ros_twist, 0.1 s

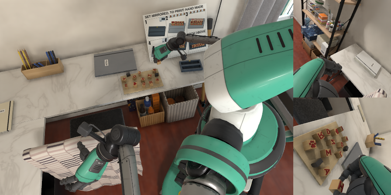R 536 -375 86, 33 -25 -91, 59 80 0, 10, tips 15 29 124, 16 62 125, 6 44 66, -10 40 58, -21 40 53. L 410 394 378, 80 6 -60, 23 -95 22, 96, tips 15 12 123, 21 -106 124, 4 -106 125, -13 -107 122, -28 -104 102. Base. Camera 91 424 981, 33 -47 -81, -86 -51 -5

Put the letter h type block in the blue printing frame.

right_twist: {linear: {x: -0.186, y: -0.141, z: 0.026}, angular: {x: 0.00, y: 0.11, z: 1.08}}
right_gripper: {position: 0.000}
right_thumb: {thumb_x: 0.000, thumb_y: 0.000, thumb_z: 0.000}
right_index: {index_x: 0.000, index_y: 0.000, index_z: 0.000}
right_middle: {middle_x: 0.000, middle_y: 0.010, middle_z: -0.018}
right_ring: {ring_x: 0.000, ring_y: 0.000, ring_z: 0.000}
right_little: {little_x: -0.004, little_y: 0.010, little_z: -0.012}
left_twist: {linear: {x: 0.000, y: 0.000, z: 0.000}, angular: {x: 0.00, y: 0.00, z: 0.00}}
left_gripper: {position: 0.096}
left_thumb: {thumb_x: 0.000, thumb_y: 0.000, thumb_z: 0.000}
left_index: {index_x: 0.000, index_y: 0.000, index_z: 0.000}
left_middle: {middle_x: 0.000, middle_y: 0.000, middle_z: 0.000}
left_ring: {ring_x: 0.000, ring_y: 0.000, ring_z: 0.000}
left_little: {little_x: 0.000, little_y: 0.000, little_z: 0.000}
cmd_vel: {linear: {x: 0.000, y: 0.000}, angular: {z: 0.00}}
